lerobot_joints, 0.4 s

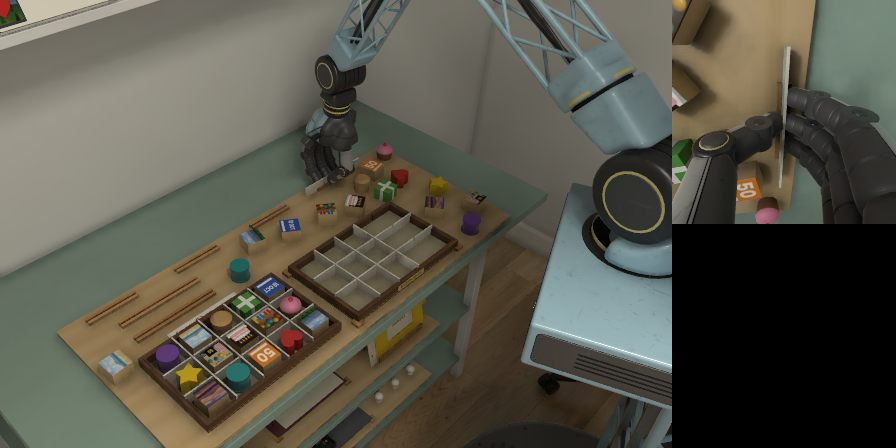R joints 27 53 0 96 2 25 -9, 706 -329 38, 10 -4 -99, 93 -35 10, 0, tips 0 -11 175, 30 9 178, 0 9 178, -30 9 177. Torso joints 558. Base. Camera 170 917 987, 30 -72 -63, -92 -40 2
{"j1.pos": 27.0, "j2.pos": 52.6, "j3.pos": -0.3, "j4.pos": 96.4, "j5.pos": 2.3, "j6.pos": 25.1, "j7.pos": -8.6, "grip.pos": 0, "thumb_x.pos": 0.0, "thumb_y.pos": -11.5, "thumb_z.pos": 175.0, "index_x.pos": 30.3, "index_y.pos": 9.2, "index_z.pos": 177.5, "middle_x.pos": 0.0, "middle_y.pos": 8.9, "middle_z.pos": 177.8, "ring_x.pos": -30.3, "ring_y.pos": 9.1, "ring_z.pos": 177.1, "t1.pos": 558.0, "forward.pos": 0.0, "left.pos": 0.0, "turn_left.pos": 0.0}

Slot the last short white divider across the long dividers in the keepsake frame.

{"j1.pos": 27.1, "j2.pos": 47.3, "j3.pos": -0.2, "j4.pos": 101.1, "j5.pos": 2.1, "j6.pos": 25.7, "j7.pos": -8.9, "grip.pos": 0, "thumb_x.pos": 0.0, "thumb_y.pos": 7.9, "thumb_z.pos": 164.9, "index_x.pos": 30.3, "index_y.pos": -1.6, "index_z.pos": 172.7, "middle_x.pos": 0.0, "middle_y.pos": -3.9, "middle_z.pos": 172.0, "ring_x.pos": -30.3, "ring_y.pos": -0.3, "ring_z.pos": 172.9, "t1.pos": 558.0, "forward.pos": 0.2, "left.pos": 0.0, "turn_left.pos": 0.0}
